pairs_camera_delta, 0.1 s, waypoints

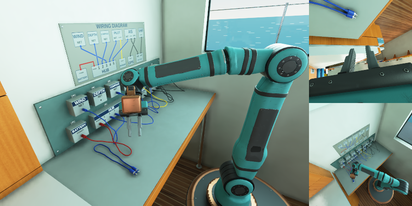R -75 115 612, 8 94 -33, 100 -7 5, 26. Camera 531, -4 -90 -44

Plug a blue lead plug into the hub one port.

position x=-19 y=+28 z=+5 rotation rx=-0.7 ry=-16.6 rz=-8.2
